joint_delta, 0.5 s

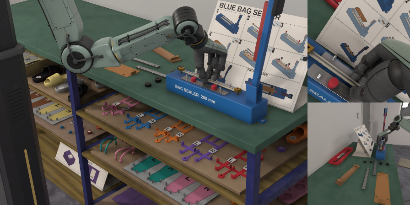R joints 48 8 105 27 -87 -45, 485 -293 81, 0 -1 -100, 100 3 0, 7, tips 19 42 148, 30 69 150, 8 68 150, -13 51 67. Torso joints 716. Base. Camera -673 -1318 795, 59 66 -46, 73 -68 -5

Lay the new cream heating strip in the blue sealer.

R500500501500499500505t500498499i500502500m500502500r500499501 B500500500
